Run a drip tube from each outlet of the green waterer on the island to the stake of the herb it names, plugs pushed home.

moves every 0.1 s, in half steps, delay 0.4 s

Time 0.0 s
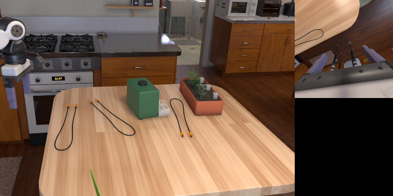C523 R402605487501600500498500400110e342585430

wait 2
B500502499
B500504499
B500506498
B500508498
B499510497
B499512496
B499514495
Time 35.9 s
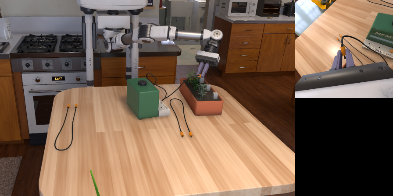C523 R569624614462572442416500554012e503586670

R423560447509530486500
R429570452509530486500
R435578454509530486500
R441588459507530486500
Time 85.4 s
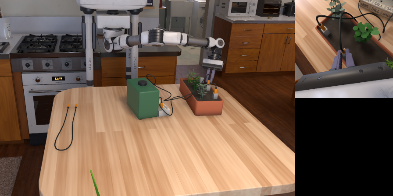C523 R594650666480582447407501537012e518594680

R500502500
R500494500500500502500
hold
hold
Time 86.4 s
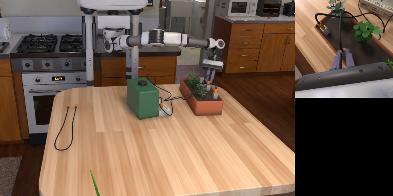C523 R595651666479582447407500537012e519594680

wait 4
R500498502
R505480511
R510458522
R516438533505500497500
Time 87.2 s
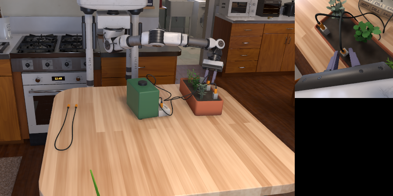C523 R594651666479582447407500537031e519594680

R518428539513500495500
R517422537522500490500
R514420532532500486500
R512430524526502488500
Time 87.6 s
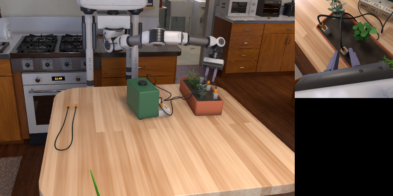C523 R595647668479582447407499537031e519592682

R509446518515502494500
R507470513506500499500
R503490505
R500500500
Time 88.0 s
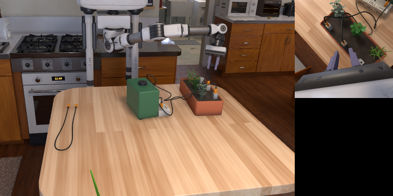C523 R599631676484590460407500537031e519586685

hold
hold
B500497500
B500491500
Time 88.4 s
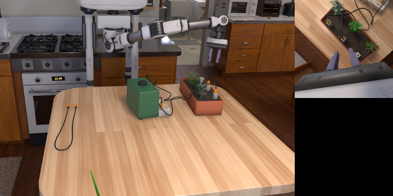C523 R600623679486593467407500537031e519584686

B500482500
B499475500
B499468501
B499464501
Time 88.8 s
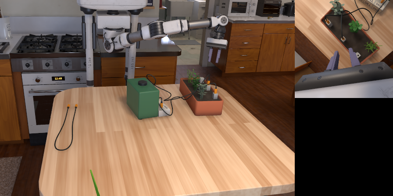C523 R599624679486593467407499537031e519584686

B499461501
B499460500
B499461500
B500463500
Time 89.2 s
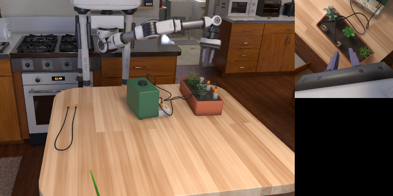C523 R588624677486593467407500537031e510584685

B500467500
B500473501
B499480501
B499487500
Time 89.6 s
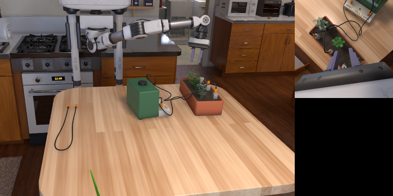C523 R572623675487593467407500537031e493584682

hold
hold
hold
hold
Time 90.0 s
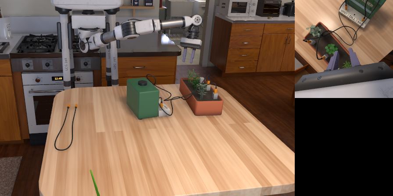C523 R562623673487593467407500537031e482584680

hold
hold
hold
R500500498
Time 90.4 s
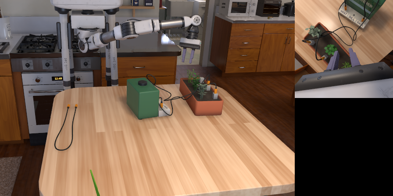C523 R561624673486593467407500537031e481584680

R488494486504498499500
R473488472509496496500
R453486452517494494500
R436486439521492493500
R426488432523492492500
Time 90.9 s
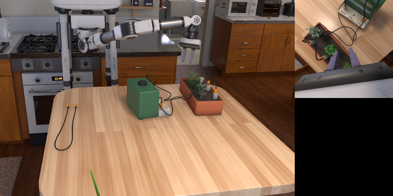C523 R561623673486593467407500537031e481584680

R420490435521492493500
R417494438521492493500
R414498441521492493500
R410502442521492495500
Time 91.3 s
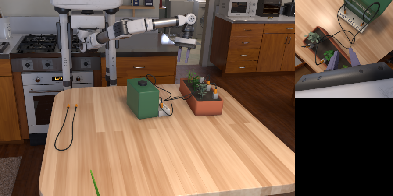C523 R553621663491597476405499533031e469582669

R408504444519492495500
R405508449519492495500
R402512454521492495500
R401516456522492497500
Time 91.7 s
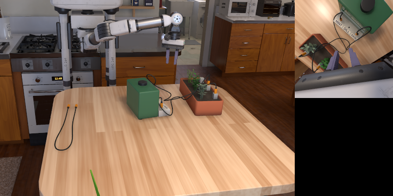C523 R536619650497599490404500527031e449582656

R399520459520492497500
R396522463520492497500
R393526466520492497500e409516497
R394528470522492497500e411508505
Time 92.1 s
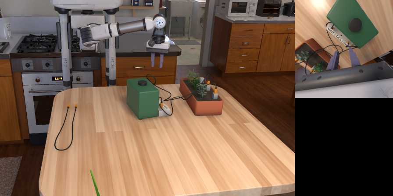C523 R516621638501600504402500521031e429587648

R393532475522492497500e415498513
R394536478520492497500e419510514
R393538483520492499500e424510516
R392540487520492499500e430512517
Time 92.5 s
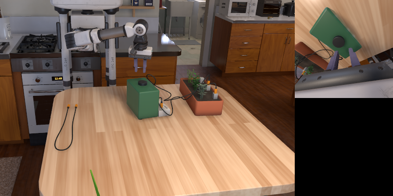C523 R495626629503598519401500515031e410593644

R391544492520492499500e433504522
R392548495520492499500e438506523
R393548499520492499500e444502524
R396550503520492499500e450504522
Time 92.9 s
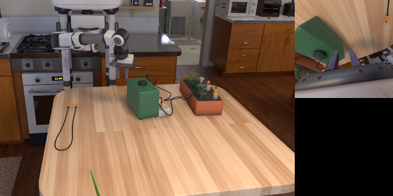C523 R473633624503594533400500509031e392595647

R395552507520492499500e452512522
R396556511520492499500e460506520
R396558513521492501500e463510519
R399558518521492501500e469504518
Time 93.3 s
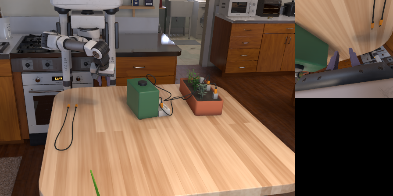C523 R450643622501588547400500503031e379596651

R402562522521492501500e471514515
R405562525521492501500e472524513
R412562526523492501500e483522506
R437546519517492502500e495506503
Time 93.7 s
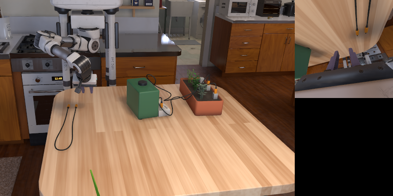C523 R428654623498581559400500497031e369598656

R464528513509496502500
R485512506504498501500
hold
hold
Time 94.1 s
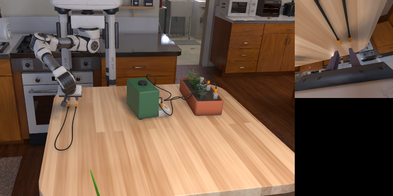C523 R408667628494570571400500491031e364601658

hold
hold
hold
R500514502
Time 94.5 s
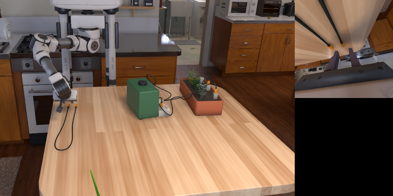C523 R403671629492566574401500490031e363602658

R501528504
R501530504
R500524502
R500520500
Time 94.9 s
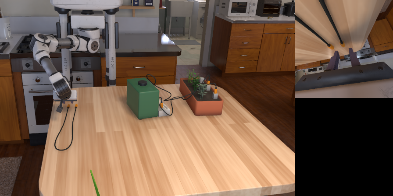C523 R403671629492567574401500489031e363602658

R500516500
hold
R500506500
R500506500498500500469
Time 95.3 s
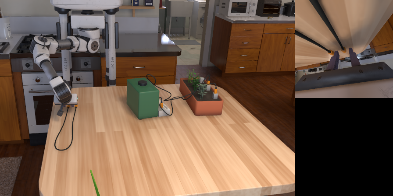C523 R403677630492567574401500489031e363606658

hold
hold
hold
hold
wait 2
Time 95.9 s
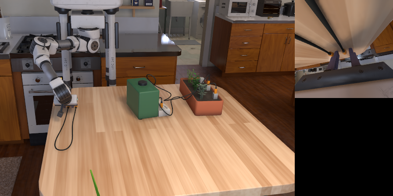C523 R403678630492567574401500489030e363607658

hold
R504484501
R517462502496502501500
R542436502487506499500e499446513
R563422505479510499500e502432516
R578420506477512499500e506432517
